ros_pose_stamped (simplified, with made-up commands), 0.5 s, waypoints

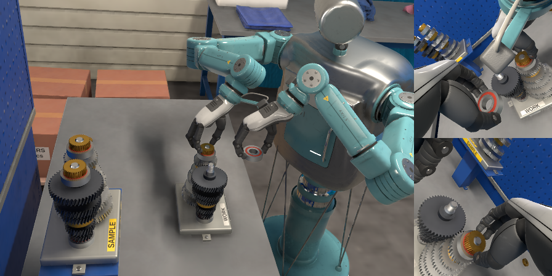R 557 -21 208, 1 0 -100, 99 -17 1, 30, tips 4 24 123, 23 71 125, 4 68 124. L 521 113 265, 0 0 -100, -94 34 0, 41, tips 17 -19 124, 21 -75 125, 4 -75 125. Base. Camera 1175 693 879, -54 -62 -57, -79 60 10
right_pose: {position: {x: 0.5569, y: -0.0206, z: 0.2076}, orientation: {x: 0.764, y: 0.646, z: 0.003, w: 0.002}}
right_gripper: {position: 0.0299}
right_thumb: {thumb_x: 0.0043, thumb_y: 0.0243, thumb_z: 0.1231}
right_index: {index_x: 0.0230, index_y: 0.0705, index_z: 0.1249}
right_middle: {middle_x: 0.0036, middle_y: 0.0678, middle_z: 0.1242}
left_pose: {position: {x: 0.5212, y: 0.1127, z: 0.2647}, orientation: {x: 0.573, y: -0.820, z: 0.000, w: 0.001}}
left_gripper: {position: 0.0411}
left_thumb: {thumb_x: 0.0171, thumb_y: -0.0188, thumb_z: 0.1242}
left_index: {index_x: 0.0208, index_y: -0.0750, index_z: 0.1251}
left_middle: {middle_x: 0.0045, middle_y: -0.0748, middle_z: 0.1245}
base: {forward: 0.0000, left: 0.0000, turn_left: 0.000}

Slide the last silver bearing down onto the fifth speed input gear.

right_pose: {position: {x: 0.5565, y: -0.0431, z: 0.2228}, orientation: {x: 0.765, y: 0.643, z: 0.000, w: -0.022}}
right_gripper: {position: 0.0507}
right_thumb: {thumb_x: 0.0133, thumb_y: 0.0136, thumb_z: 0.1242}
right_index: {index_x: 0.0220, index_y: 0.0801, index_z: 0.1249}
right_middle: {middle_x: 0.0036, middle_y: 0.0783, middle_z: 0.1253}
left_pose: {position: {x: 0.5473, y: 0.0882, z: 0.2811}, orientation: {x: 0.573, y: -0.820, z: 0.000, w: 0.000}}
left_gripper: {position: 0.0260}
left_thumb: {thumb_x: 0.0191, thumb_y: -0.0498, thumb_z: 0.1152}
left_index: {index_x: 0.0198, index_y: -0.0560, index_z: 0.1211}
left_middle: {middle_x: 0.0051, middle_y: -0.0634, middle_z: 0.1210}
base: {forward: -0.0001, left: -0.0001, turn_left: 0.000}
